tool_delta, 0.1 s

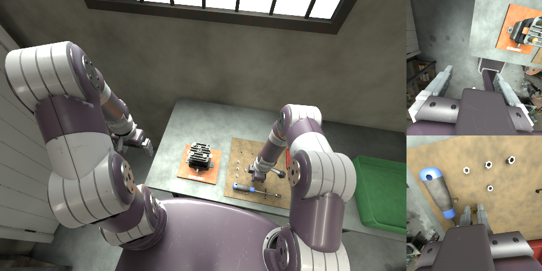R 249 883 332, 0 100 1, 20 -1 98, 16. L -251 637 348, 0 100 -1, 98 0 -20, 94. Base. Camera 1721, 0 84 55, 100 0 0

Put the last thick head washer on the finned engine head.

R512502460500501500484 L499500500 B500500500
